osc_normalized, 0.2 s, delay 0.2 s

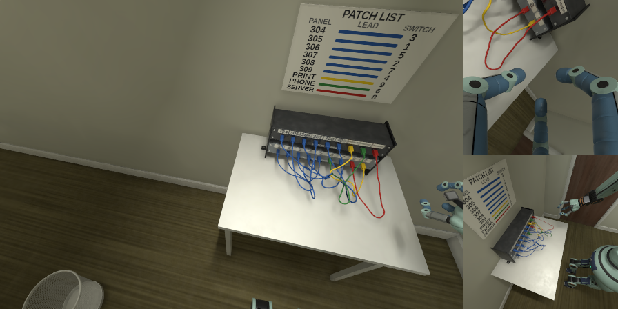R 397 -267 261, 77 -1 -64, 32 -86 39, 45, tips 0 -30 146, 26 15 146, -26 15 147. Base. Camera 47 226 758, 61 13 -78, 21 -98 0

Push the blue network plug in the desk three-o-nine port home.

[0.000, 0.000, 0.000, 0.000, 0.000, 0.000, 0.36, 0.000, 0.000, 0.000, 0.000, 0.000, 0.000, 0.000, 0.000, 0.000, 0.000, 0.000, 0.000]
